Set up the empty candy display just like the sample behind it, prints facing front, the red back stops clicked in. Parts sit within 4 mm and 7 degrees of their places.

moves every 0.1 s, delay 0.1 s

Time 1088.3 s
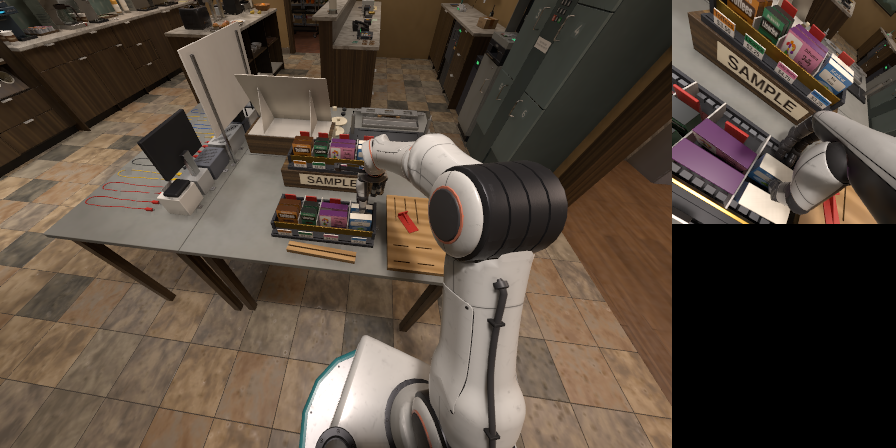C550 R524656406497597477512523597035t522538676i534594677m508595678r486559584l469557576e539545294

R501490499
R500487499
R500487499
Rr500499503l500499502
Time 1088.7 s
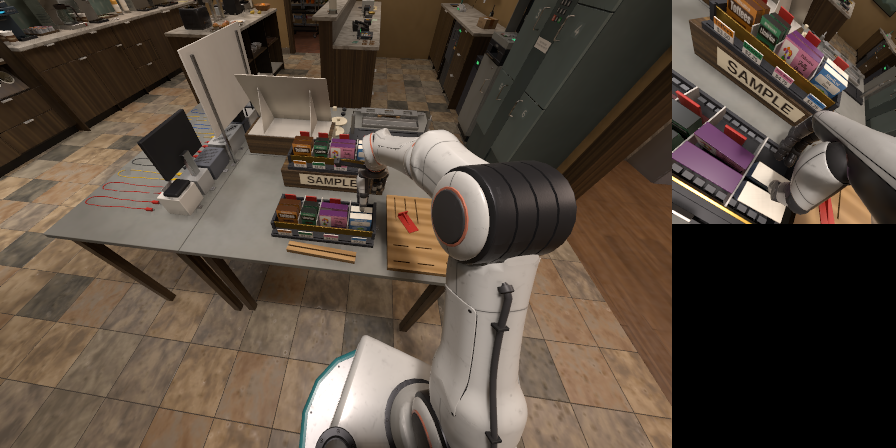C550 R524652406497597478512523597035t522538676i534594677m508595678r486559584l469558576e539544292

R501497499r500499506l501497504
Rr500499507l501497504
Ri500501500r500499506l501498504
Rr500500503
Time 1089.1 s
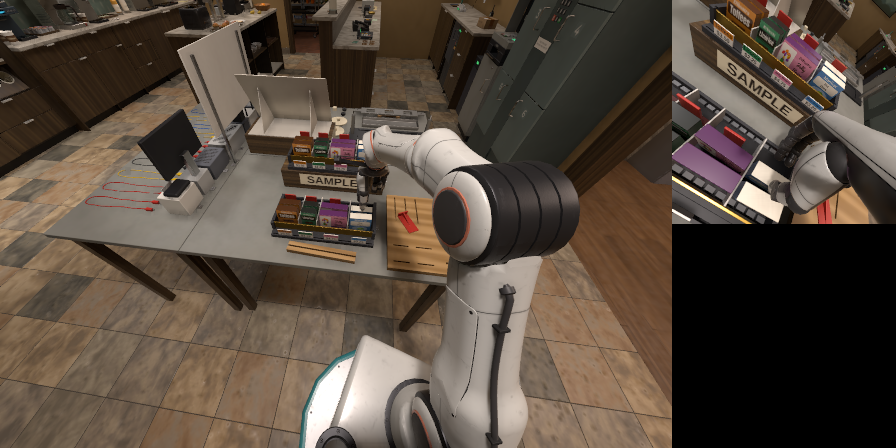C550 R524651406497597477512523597035t522538676i534594677m508595678r486557591l470554581e539544292

Rt500499500i500502501
Rt500490502i499513503m500490494
Rt499472503i496530504m499474473r500500501l501501501
Rt500457501i494538501m499470450
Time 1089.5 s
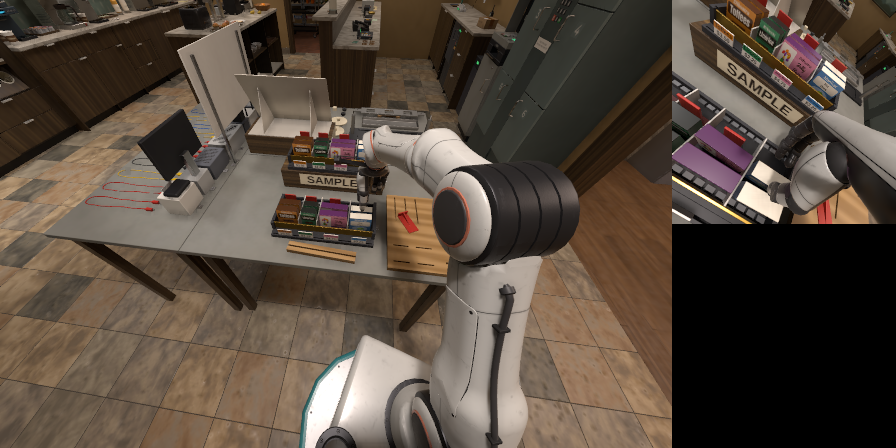C550 R524651406497597477512523597047t521527678i533609681m508582668r486557593l470554582e539544292

Rt501462499i491535497m500480445l500501502
Rt501472495i496523495m501492462
Ri494513496m501500480
Rm501500490
